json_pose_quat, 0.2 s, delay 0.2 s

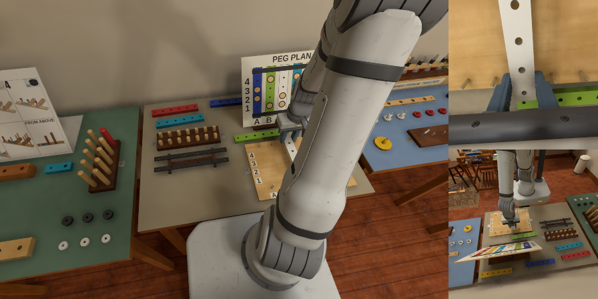R 410 -159 51, 0 0 -100, -1 100 0, 29. Base. Camera -7 138 675, 55 -9 -83, -16 -99 0
{"arm": {"position": [0.410, -0.159, 0.051], "rotation": [0.001, -0.004, 1.000, -0.002], "gripper": 0.029}, "base": [0.000, 0.000, 0.000]}

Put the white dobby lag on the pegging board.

{"arm": {"position": [0.409, -0.162, 0.043], "rotation": [-0.005, 0.003, 1.000, -0.001], "gripper": 0.018}}
